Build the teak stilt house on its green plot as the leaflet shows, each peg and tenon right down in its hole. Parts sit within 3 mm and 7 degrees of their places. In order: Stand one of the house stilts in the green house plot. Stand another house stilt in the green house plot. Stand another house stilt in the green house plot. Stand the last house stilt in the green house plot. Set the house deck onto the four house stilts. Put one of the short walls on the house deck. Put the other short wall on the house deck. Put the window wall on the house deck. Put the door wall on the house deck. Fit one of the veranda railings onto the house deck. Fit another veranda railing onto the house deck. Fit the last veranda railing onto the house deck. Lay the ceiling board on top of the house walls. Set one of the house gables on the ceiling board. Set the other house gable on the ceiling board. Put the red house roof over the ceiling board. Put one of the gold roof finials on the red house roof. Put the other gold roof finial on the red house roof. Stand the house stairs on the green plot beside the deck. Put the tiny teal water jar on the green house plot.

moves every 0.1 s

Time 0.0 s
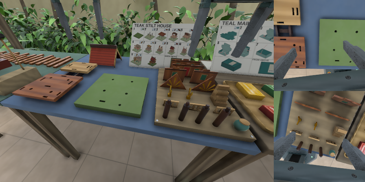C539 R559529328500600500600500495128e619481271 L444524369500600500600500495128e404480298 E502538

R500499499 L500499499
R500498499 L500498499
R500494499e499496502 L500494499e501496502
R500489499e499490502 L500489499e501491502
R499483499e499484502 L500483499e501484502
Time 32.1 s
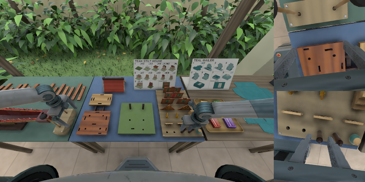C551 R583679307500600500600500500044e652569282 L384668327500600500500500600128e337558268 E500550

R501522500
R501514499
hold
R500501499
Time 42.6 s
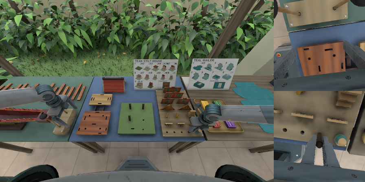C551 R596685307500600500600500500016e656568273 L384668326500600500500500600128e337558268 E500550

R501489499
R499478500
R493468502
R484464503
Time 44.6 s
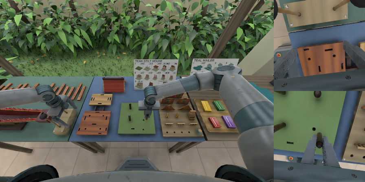C551 R516675329500600499600500499016e596579329 L384668326500600500500500600128e338558268 E500550

R487514503
hold
hold
hold
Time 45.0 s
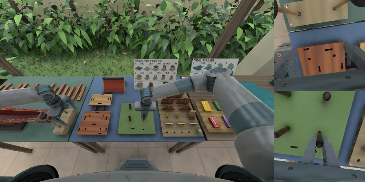C551 R513679330500600500600500499016e593582329 L384668326500600500501500600128e338558268 E500550

hold
R501502500
R501505500501500499500
R501508500
R501510499
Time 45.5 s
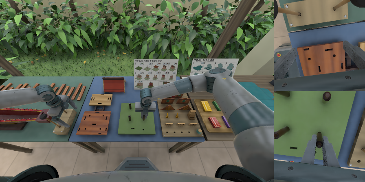C551 R513680331500600500600500499016e592583329 L384668326500600500500500600128e338558268 E500550

R501511499
R501511499
hold
hold
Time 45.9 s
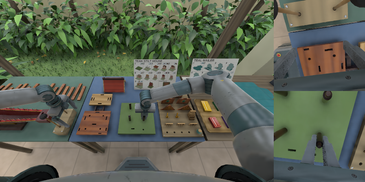C551 R513684331501600501600499499016e592585329 L384668326500600500500500600128e338558268 E500550

hold
R501501499500500500522 L501511499
R501499499 L501525499
R501487499 L501540499
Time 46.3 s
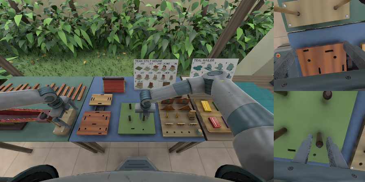C551 R513684331501600500600499499038e591586329 L384673326500600500500500600128e338559269 E500550

R500472499 L501546499
R498460499500501501500 L501542499
R495457498500502500500 L501532499
R488465498500507500500 L500518499
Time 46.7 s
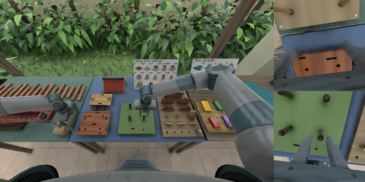C551 R512672330500600501600500498038e593579330 L384687326500600500500500600128e341565275 E500550

R480476497500513500500
R473488496500518500500e474499508
R468494497500522500500 L501499499
R466498497500523500500
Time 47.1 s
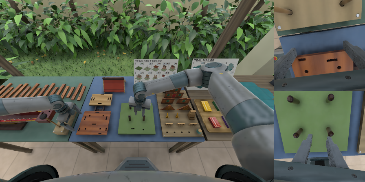C551 R502667330501600501597499477038e585578333 L384688326500600500500500600128e342566276 E500550

R465501496500524501511
R465503496500524501500
R466505496500524501526
R466505496500524500500
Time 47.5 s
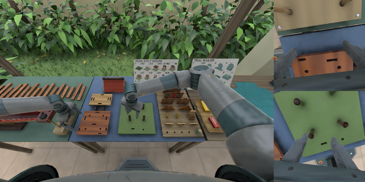C551 R490669329500600500587500450064e574582334 L384688326500600500500500600128e342566275 E500550

R466506496500524500515
R466505496501524500500
R466506496501524501515
R466506496501524501500
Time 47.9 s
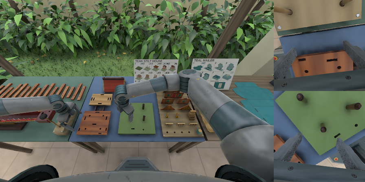C551 R478671328501600500569500428094e563587333 L384688326500600500500500600128e342566275 E500550

R466507496500524501515
R466508496500524501500
R466508497500524501515
R467510496501524500500
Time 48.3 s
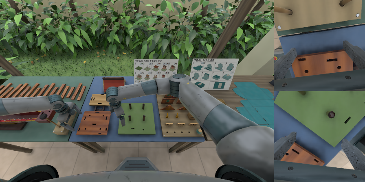C551 R468674327500600500549500413124e552593331 L384688326500600500500500600128e342566275 E500550

R468511497501524500504
R468514496501524500500
R470516497501524501500
R473519496500523501500
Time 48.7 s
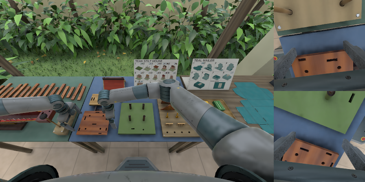C551 R456679326501600500519500402128e541598328 L384688326500600500500500600128e342566276 E500550

R478521497500521501500
R484522498500516501500
R490521499501511501500
R495514499
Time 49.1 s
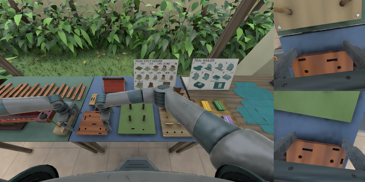C551 R450687326500600500500500400128e534604323 L384688326500600500500500600128e342566276 E500550

hold
R500501499
R501500499
hold
hold
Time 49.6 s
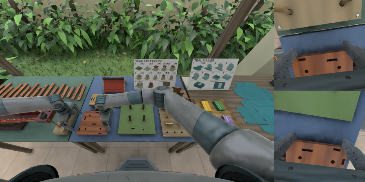C551 R450688326500600500499500400128e534605323 L384688326500600500500500600128e342566276 E500550

R501507499 L502507499e504502508
R501515499 L502514499
R501520499 L503519500
R501519499500499499500 L503519500
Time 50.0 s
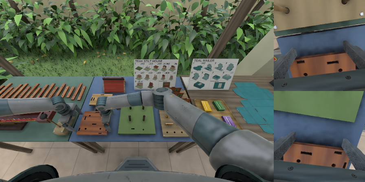C551 R450693326500600500499500400128e533607321 L385693326500600500500500600128e343568278 E500550

R499512499 L505512500
R495505498 L507506499
R491500499 L511500499500500500500
R489499499 L513499499
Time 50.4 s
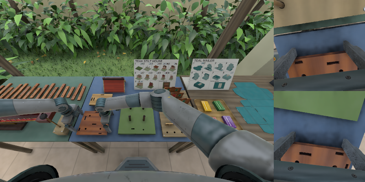C551 R448695326501600500500500400128e531608320 L387695326500600500500500600128e345570280 E500550

R492499499
L509499499
R493499498500500502500
hold
hold
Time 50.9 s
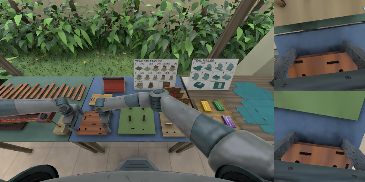C551 R448696326502600500500500400128e529608320 L387695326498600500500500600128e345570281 E500550

R493491499 L510491499
R494482499 L511482500
R500468500 L516468501
R507457501 L524459502
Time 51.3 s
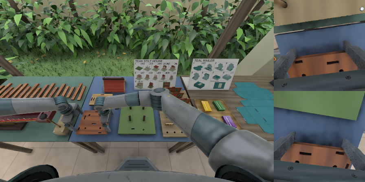C551 R448693326502600500500500400128e531606321 L387693326498600500500500600128e344568279 E500550

R519455503 L536456504
R528458506 L545460507
R536466508 L553467509
R541472509 L558473511
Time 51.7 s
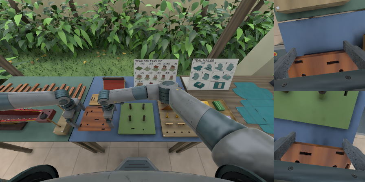C551 R459679329502600500500500400128e542599327 L398678329498600500500500600128e345565282 E500550

R543477509 L560478511e522498538
R545480509 L562481511e526500541
R545483510 L562484511e529501542
R546485509 L563485511e532503542
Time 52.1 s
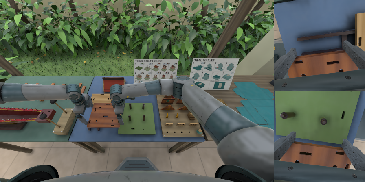C551 R476673332502600500500500400128e559595330 L415672332498600500500500600128e352564294 E500550

R546485510 L563486511e534501542
R546485510 L563486511
R546486510 L563486511
R546486510 L563486512
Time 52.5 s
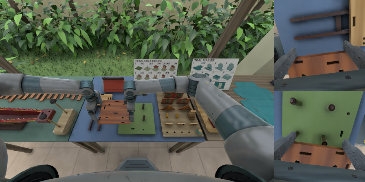C551 R493669336502600500500500400128e576591330 L432669336498600499500501600128e363565307 E500550

R546486510 L563487512
R547487510500501502500 L564488512e544502536
R547490509 L564491511e547503535
R546494510 L563494511e549504533
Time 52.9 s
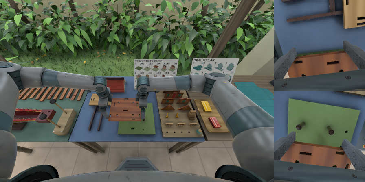C551 R509666339502600500500500400128e593587327 L448666340498600499500501600128e377566319 E500550

R544502510 L561501511e546514527
R538509509 L555509510e542526520
R526515506 L543516507e532530512
R513518503 L530518504
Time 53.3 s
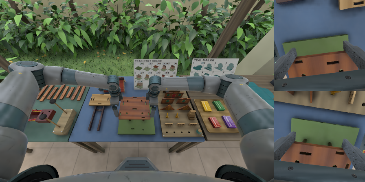C551 R527669343502600500500501400128e606586322 L465669344498600499500501600128e389572326 E500550

R502513500 L519512501
hold
hold
hold
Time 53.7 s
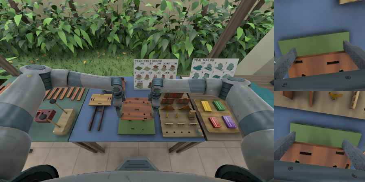C551 R529673344502600501499501400128e608588320 L468673344498600499500501600128e392575326 E500550

R491499498 L508500499501501497500
R490501498500501501500 L507503499502501497500
R490504497 L507507499
R491507498 L507509499
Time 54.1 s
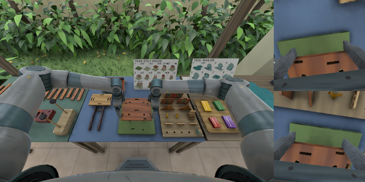C551 R529675343503600501499501400128e607589320 L468675344499600500501500600128e392576326 E500550

R491509498 L508510499
R492510498 L508510499
R492506498
hold
